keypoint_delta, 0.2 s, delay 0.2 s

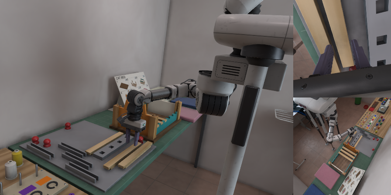R -22 493 931, 0 100 0, -87 0 49, 35. Base. Camera 1318, 3 27 96, 99 -10 0

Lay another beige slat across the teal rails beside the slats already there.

R473515452 B500500500
